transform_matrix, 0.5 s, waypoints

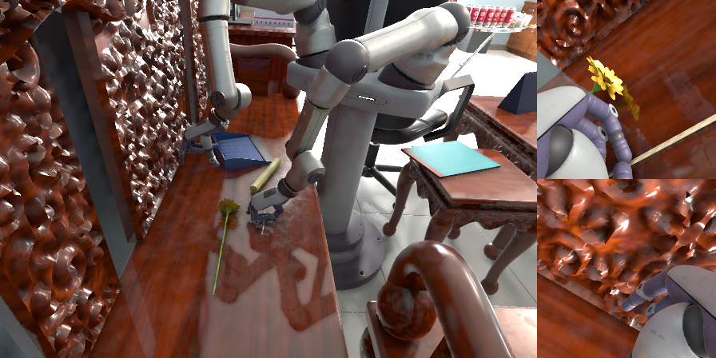R 473 -308 140, 0 -1 -100, 47 -88 1, 61, tips 16 -5 137, 28 108 139, 6 36 99, -11 30 89. L 447 -63 -5, 0 0 -100, -60 80 0, 0, tips 17 -41 113, 24 -56 114, 5 -34 89, -11 -29 78. Camera 1071 358 679, -69 -45 -57, -58 82 5
right matrix: 0.880 0.475 0.005 0.473 0.475 -0.880 -0.007 -0.308 0.001 0.008 -1.000 0.140; gripper: 0.061; thumb: 0.016 -0.005 0.137; index: 0.028 0.108 0.139; middle: 0.006 0.036 0.099; ring: -0.011 0.030 0.089
left matrix: -0.801 -0.598 -0.003 0.447 -0.598 0.801 0.002 -0.063 0.001 0.003 -1.000 -0.005; gripper: 0.000; thumb: 0.017 -0.041 0.113; index: 0.024 -0.056 0.114; middle: 0.005 -0.034 0.089; ring: -0.011 -0.029 0.078

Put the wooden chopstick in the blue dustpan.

right matrix: 0.880 0.475 0.005 0.472 0.475 -0.880 -0.007 -0.304 0.001 0.008 -1.000 0.139; gripper: 0.037; thumb: 0.017 0.008 0.135; index: 0.026 0.083 0.116; middle: 0.005 0.036 0.098; ring: -0.011 0.030 0.088
left matrix: -0.802 -0.598 -0.003 0.446 -0.598 0.802 0.002 -0.063 0.001 0.004 -1.000 0.014; gripper: 0.005; thumb: 0.017 -0.029 0.113; index: 0.025 -0.071 0.114; middle: 0.005 -0.036 0.095; ring: -0.011 -0.030 0.085
